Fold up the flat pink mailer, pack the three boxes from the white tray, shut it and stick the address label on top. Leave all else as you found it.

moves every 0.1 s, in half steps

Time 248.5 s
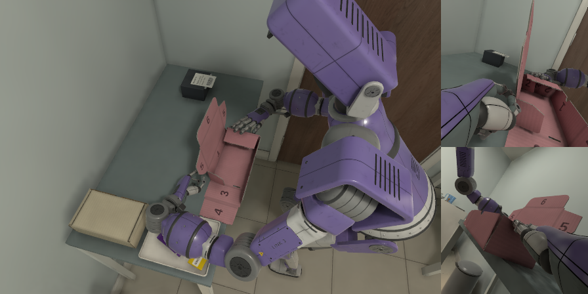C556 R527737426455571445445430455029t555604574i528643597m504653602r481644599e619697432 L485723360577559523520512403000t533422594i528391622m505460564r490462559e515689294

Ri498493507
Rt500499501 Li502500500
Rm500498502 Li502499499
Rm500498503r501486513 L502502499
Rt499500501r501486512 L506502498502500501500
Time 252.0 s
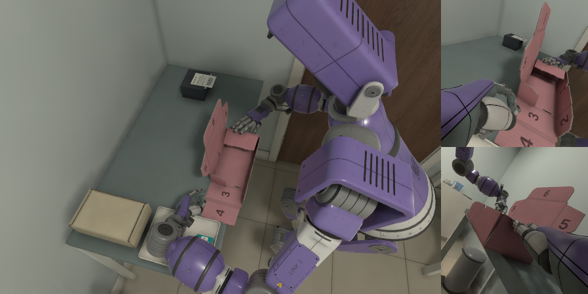C556 R527736428459579454441439447031t557604574i527645595m505655600r482643599e622695434 L487717338571568519536488408000t533422594i529390621m505460564r490462559e526682269

L566462529510530543500e531490462
Ri496486513r504500500 L562466549512530542500
Rt497501500 L560470564514530542500
Ri496486513m498491510r504501499 L554476572517528539500
Ri496486514 L547482580519528538500
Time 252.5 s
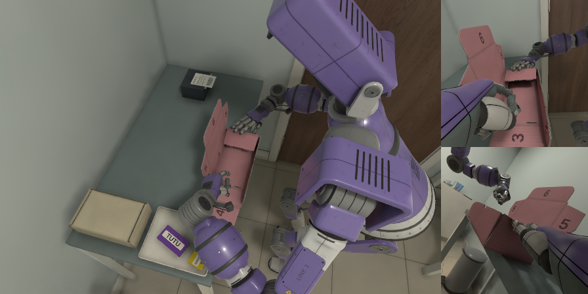C556 R527736428459579454441439447031t557603574i527645595m504655600r482643599e622695435 L505708351538592512507510401000t533422594i529390621m505460564r490462559e531683266

L539492587522528540500
Rt496501501m498490511r504501499 L533498597524530541500
Ri496485515r504502498 L528502598523530539500
Rm498489511 L521502583521524531500
Rt500500499i496484515m498490510 L510502543513512517500
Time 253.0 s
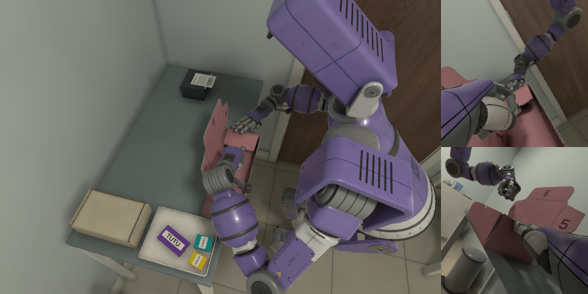C556 R527736428459579454441439447031t553604575i527645595m504655600r482643599e622695434 L512707373511597524477525406000t533422594i529390621m505460564r490462559e529692280

Rt502500499r504502497 L501502510
Rm498489511r504503497
Rt501500500i496484515
Rt502499500r504503496
Rt502499500i496483515m498489511r504505493 L504510513501500498500
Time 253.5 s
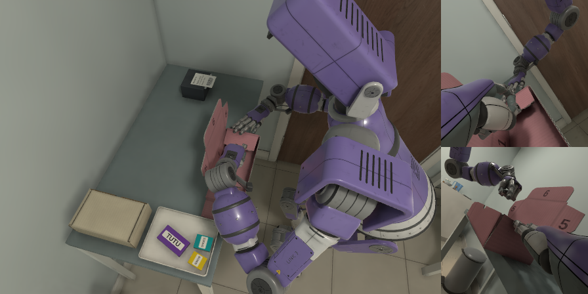C556 R527736428459579454441439448030t554604574i527644596m505654601r482643600e622695434 L513707377507596527474528408000t533422594i529390621m505460564r490462559e530693280

L512530544507502496500
Rr505504495 L518546564510504497500
Ri496483515r505503496 L513550554508504498500
L508550535506504498500
Rm498488512r504503497 L502550516
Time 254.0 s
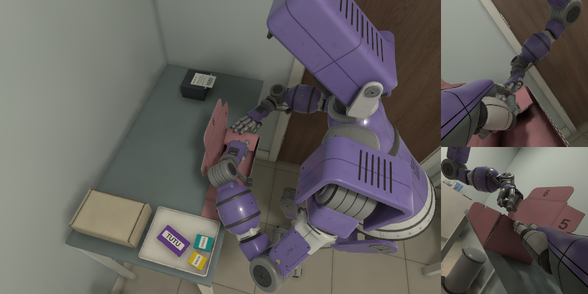C556 R527736428459579454441439448030t555604574i527644596m505654601r483644598e622695434 L516718389511594532471534410000t533422594i529390621m505460564r490462559e533698289

Ri495483516r504502498 L502550508e523512508
Rm497488512 L503550510
Rr504504496 L502548516
Rr504504496 L505544526
R500522494505500495500i496483515r504505495 L509536531i500502501
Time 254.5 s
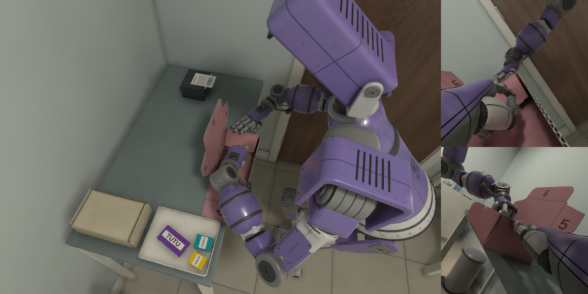C556 R527736428459579454441439448030t555604575i526644597m504653602r483644599e622695434 L517729392511594533471535411000t533422594i529388620m505460564r490462559e538701293

R496526485496502501500 L507522531i500503501
R491526476490502507500 L506510529
R487526470486504508500r501503496 L508502527
R486524466486504508500m499491508r497500500 L508506529
R483522463488506508500i499487511m500492507r496499501 L508510529i499490498
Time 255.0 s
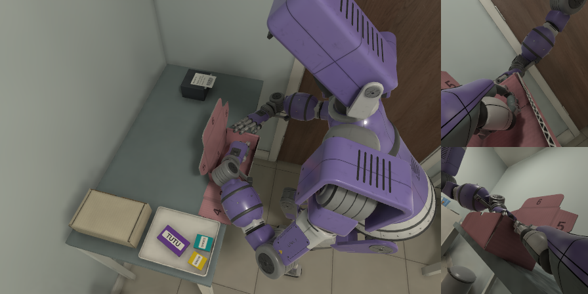C556 R526737425450566444448425459026t554604575i524640600m502650606r486648593e617700428 L519731398511593535471537412000t533422594i529403624m505460564r490462559e538702297

R483518463493506504500t503500499m501493506 L509512531i499487498
Ri501489509m502496504 L511510532i500476495
R495516483515504487500t505498501i501491508m503497503r500498502 L510510526i502470494
R504516493526502474500t507496502i502492508m503498502r500498502 L509512516i503465492
R512514499533500464500i502492507m503498502e550472530 L507514509i503462490
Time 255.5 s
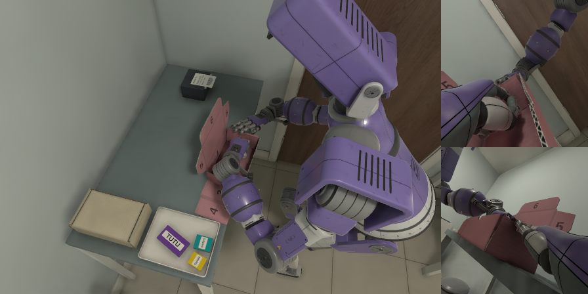C556 R525737422448560440449421465023t552606573i525640600m503649607r483645597e616700427 L519732402511593534471536411000t533423595i525415626m505460564r490462559e537702300

R513514503537500461500t507496503i502491508m503498502 L505516505i503460488
R516514504538500458500t508496503i501491509m502498503 L503516503i504459487
R516516506538498458500i501491509m501497504 L502514501i504460485
R514520504533498464500t508495502i500491509 L504512501i505460484
R509526502r498496505 L505508503i505464484
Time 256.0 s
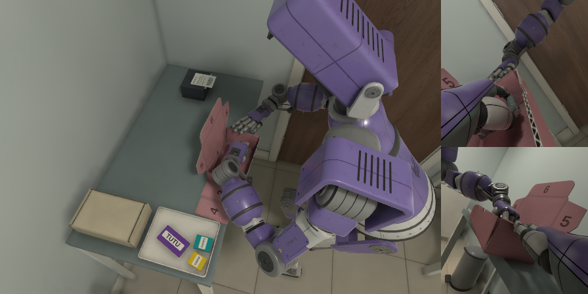C556 R529735427466582455432445451032t554604575i528645596m506657598r484649592e625692437 L518734399511593534471536411000t533422594i525401624m505460564r490462559e538702298

R506532498t506497501m499492509r498494508 L504502501i506467485
R503534497515498485500t508497501i498488512m498491510r498493509 L501496498i506468483
R504532499515498487500m497490511r498494508 L501492496i507469482
R504532499515498487500m497489512r498493508 L500490494i507473483
R504532501t506497500i497487514m496489512r499493508 L500490494i507476483
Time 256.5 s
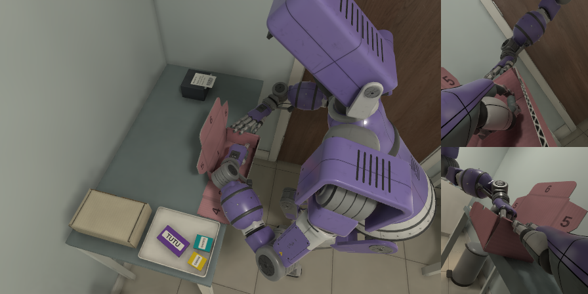C556 R529735428466583456433446450033t556603575i528645594m507657598r482649593e625692437 L518734396510594533471534411000t533422594i529382618m505460564r490462559e538701295

R502532501513500488500i497486514r499493509
R502532501513500488500m496489512r499491510 Li504488490
Rt507497499i497486514m496488513r500490511
Rt505498499i497485515r500489511 Li502492493
Rt503499500i496484515m495487513 Li501495495
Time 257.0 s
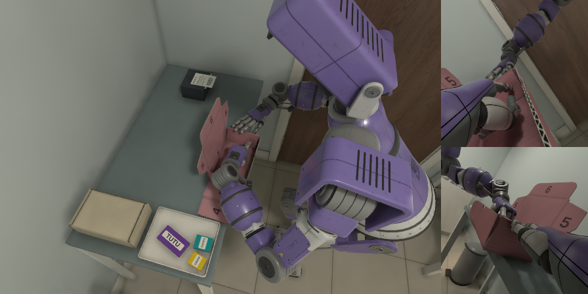C556 R529735429464583457434445449034t558602574i528645595m506656598r480645597e625692437 L518733395510594533471535411000t533422594i533372612m505460564r490462559e538701295

Rt501500500m495486514r502492508 Li500498498
R502534493506502490500t500501500i496484516r503492508 L503500512498502501500i500499498
R496536485496504501500t499501499i496484515m494487514 L503502524498508501500i499501499
R490536474491506511500t498501499m494486514r504493507 L505504534498510501500i499502500
R486534466487506514500t497501499i496484515m495486514r505493507 L512508536i498501499
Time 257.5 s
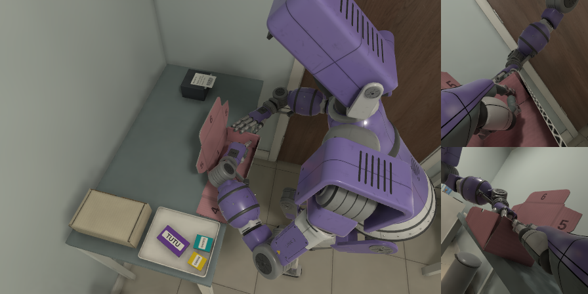C556 R528736427455575451439435455030t557603574i526643597m504653602r479641601e623695432 L517732397513593536468538413000t533422594i533382618m505460564r490462559e536701297

R481530462486506516500t497501500 L517512539i497500498
R478526458488508516500t497501501m497489510 L517510539i497496495
R480522460495508512500t497501501i499488511r506498502 L515510537i498491493
R485518469504506501500i500488510m499491507r506501499 L514508535i498483493
R493516477515502487500t498500503m500493506r507503498 L513506530i499479494
